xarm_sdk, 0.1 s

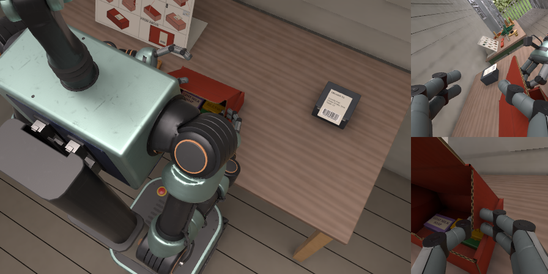R 362 -111 891, 83 47 -30, 47 -88 -9, 0, tips 0 -9 146, 12 8 146, -12 8 147. L 362 30 1054, 37 -93 -7, -68 -21 -70, 52, tips 0 35 145, 12 -34 147, -12 -34 147. Base. Camera -145 -413 2030, 32 26 -91, 52 -85 -6
right.set_servo_cartesian([362.1, -111.4, 890.6, -162.7, -71.9, 11.5])
right.set_gripper_position(0)
right.move_thumb(0.0, -9.0, 146.1)
right.move_index(11.5, 7.7, 146.0)
right.move_middle(-11.5, 8.0, 146.6)
left.set_servo_cartesian([362.0, 29.8, 1053.8, -95.9, -45.1, -154.3])
left.set_gripper_position(352)
left.move_thumb(0.0, 35.4, 145.2)
left.move_index(11.5, -33.9, 146.9)
left.move_middle(-11.5, -34.0, 146.6)
base.move(0.0, 0.0, 0.0)

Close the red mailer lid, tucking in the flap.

right.set_servo_cartesian([362.1, -111.0, 889.3, -162.7, -71.7, 11.7])
right.move_thumb(0.0, -10.1, 146.1)
right.move_index(11.5, 8.7, 146.0)
right.move_middle(-11.5, 9.0, 146.7)
left.set_servo_cartesian([362.5, 30.1, 1052.9, -95.9, -45.0, -154.3])
left.set_gripper_position(349)
left.move_thumb(0.0, 34.4, 146.2)
left.move_index(11.5, -34.0, 146.8)
left.move_middle(-11.5, -34.3, 146.6)
